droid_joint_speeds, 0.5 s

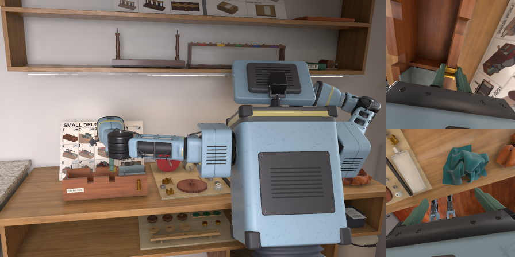R joints 139 49 -84 119 -63 103 -106, 381 -204 280, 0 0 -100, 0 -100 0, 110. L joints 110 84 -84 75 89 -92 -94, 421 657 102, 0 0 -100, 100 10 0, 25. Torso joints 428. Base. Camera -1065 449 654, 96 -11 -24, -11 -99 2

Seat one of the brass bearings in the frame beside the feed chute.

[0.00, -0.01, 0.00, -0.01, 0.00, 0.00, 0.00, 0.00, -0.03, 0.00, -0.01, -0.01, 0.01, 0.04, -0.01, 1.00, 0.000, 0.000, 0.000, 0.000]
